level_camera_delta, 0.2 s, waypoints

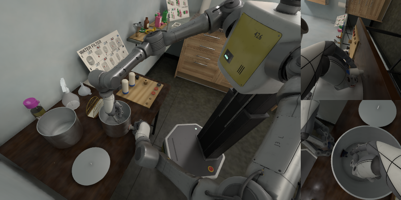R -93 612 471, 56 73 40, -28 61 -74, 0, tips 27 86 101, 31 119 131, 5 43 70, -11 40 63. L -23 665 390, -53 71 47, -39 29 -87, 13, tips 16 -36 134, 26 -67 135, 6 -64 135, -11 -47 60. Base. Camera 710, 6 73 68, 100 -9 0

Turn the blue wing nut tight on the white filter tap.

R503498506500500500500t500499500i500501500m501499500r500500500 L498502497555500477487t498473489i497517494m500509496r500500500 B500500500
